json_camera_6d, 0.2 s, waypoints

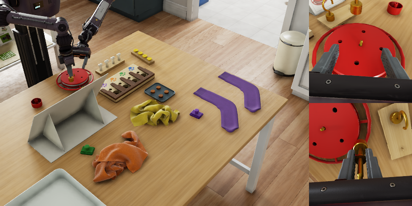R -462 -165 2046, 1 77 64, 43 57 -70, 17. L -454 -217 2181, -16 89 -43, -98 -11 14, 72. Base. Camera 2112, 0 -77 -64
{"right": {"position": [-0.462, -0.165, 2.046], "rotation": [0.903, -0.281, 0.326, 0.430, 0.573, -0.698], "gripper": 0.017}, "left": {"position": [-0.454, -0.217, 2.181], "rotation": [-0.073, -0.446, -0.892, -0.984, -0.115, 0.138], "gripper": 0.072}, "base": [0.000, 0.000, 0.000]}

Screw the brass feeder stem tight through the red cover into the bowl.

{"right": {"position": [-0.464, -0.204, 2.077], "rotation": [0.777, -0.403, 0.483, 0.629, 0.496, -0.599], "gripper": 0.001}, "left": {"position": [-0.455, -0.217, 2.182], "rotation": [-0.073, -0.442, -0.894, -0.984, -0.117, 0.138], "gripper": 0.072}, "base": [0.000, 0.000, 0.000]}
